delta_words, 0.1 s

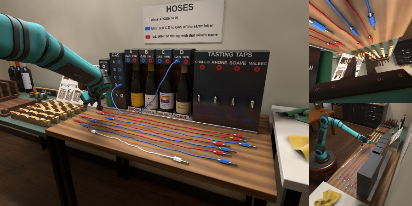R -354 323 961, -51 65 57, -70 7 -71, 26. Camera 427, -1 32 95, 100 3 0

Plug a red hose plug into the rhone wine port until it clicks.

R right 27 down 29 away 59 ccw 7
